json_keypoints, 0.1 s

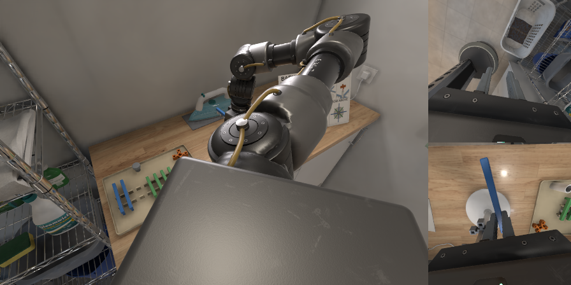R 141 -650 1090, 0 0 -100, 50 87 0, 11. L 371 189 1025, 0 0 -100, 87 -50 0, 32. Head -74 46. Camera 71 -77 1625, 19 -67 -72, -96 -28 0
{"right": {"points": [140.6, -650.1, 1210.3, 132.9, -663.6, 1090.3, 148.4, -636.8, 1090.3]}, "left": {"points": [371.4, 189.2, 1144.5, 393.6, 176.4, 1024.5, 348.7, 202.2, 1024.6]}, "head": [-1.291, 0.801]}

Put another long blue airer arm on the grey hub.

{"right": {"points": [117.6, -681.7, 1215.7, 111.3, -689.3, 1095.7, 124.1, -673.9, 1095.7]}, "left": {"points": [372.0, 188.8, 1144.5, 394.2, 176.1, 1024.4, 349.3, 201.8, 1024.5]}, "head": [-1.290, 0.801]}
